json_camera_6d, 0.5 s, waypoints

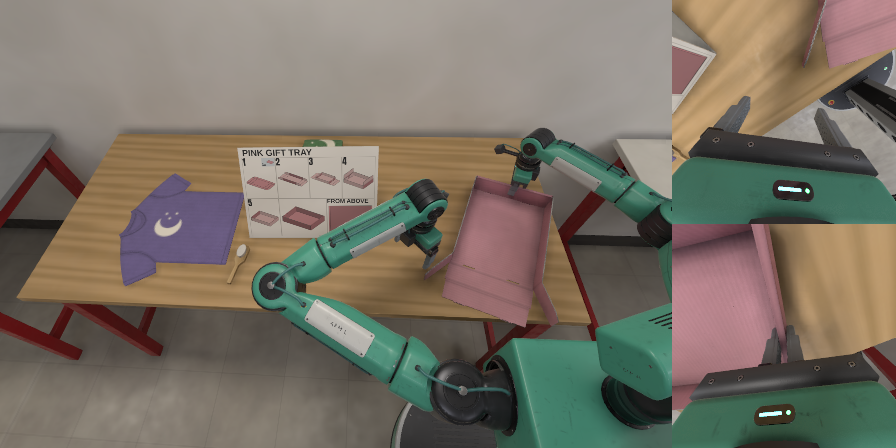R 601 -115 1202, 5 58 81, 41 -75 52, 9. L 202 70 932, 3 59 81, 60 64 -48, 96. Base. Camera 1777, -4 -58 -81
{"right": {"position": [0.601, -0.115, 1.202], "rotation": [-0.912, -0.308, 0.273, 0.409, -0.752, 0.518], "gripper": 0.009}, "left": {"position": [0.202, 0.070, 0.932], "rotation": [0.798, -0.503, 0.333, 0.602, 0.635, -0.483], "gripper": 0.096}, "base": [0.000, 0.000, 0.000]}

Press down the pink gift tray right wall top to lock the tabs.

{"right": {"position": [0.479, -0.126, 1.213], "rotation": [-0.987, 0.152, -0.048, -0.151, -0.800, 0.581], "gripper": 0.007}, "left": {"position": [0.202, 0.070, 0.932], "rotation": [0.798, -0.503, 0.333, 0.602, 0.636, -0.483], "gripper": 0.096}, "base": [0.000, 0.000, 0.000]}
